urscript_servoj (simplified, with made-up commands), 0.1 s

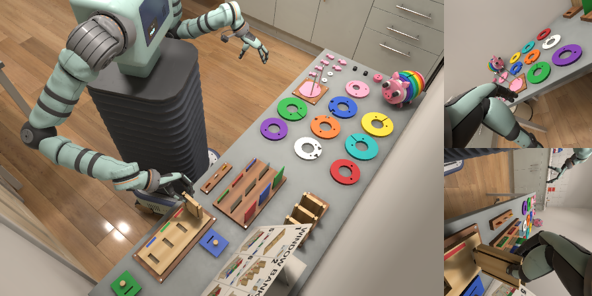R joints -36 37 17 119 93 -48 -93, 285 -418 118, 64 -28 -71, 39 92 0, 8, tips 12 28 104, 17 48 105, 4 48 106. L joints -8 6 -8 135 33 -106 41, 341 216 139, 0 0 -100, -100 0 0, 81, tips 13 10 103, 18 -89 104, 3 -90 105. Torso joints 341. Base. Camera 535 -814 1023, -18 54 -82, 96 28 -3
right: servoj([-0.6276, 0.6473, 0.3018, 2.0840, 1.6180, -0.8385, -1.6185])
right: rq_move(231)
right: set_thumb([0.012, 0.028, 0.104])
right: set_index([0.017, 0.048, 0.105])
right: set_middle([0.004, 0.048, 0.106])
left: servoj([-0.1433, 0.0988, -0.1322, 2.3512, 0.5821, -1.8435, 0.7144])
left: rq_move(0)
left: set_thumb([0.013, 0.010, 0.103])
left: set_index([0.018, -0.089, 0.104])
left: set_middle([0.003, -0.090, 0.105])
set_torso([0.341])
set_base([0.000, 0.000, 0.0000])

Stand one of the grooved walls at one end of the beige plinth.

right: servoj([-0.6336, 0.6250, 0.3008, 2.0758, 1.6489, -0.8293, -1.7155])
right: rq_move(255)
right: set_thumb([0.012, 0.038, 0.102])
right: set_index([0.017, 0.043, 0.103])
right: set_middle([0.003, 0.044, 0.104])
set_base([0.000, 0.000, 0.0002])
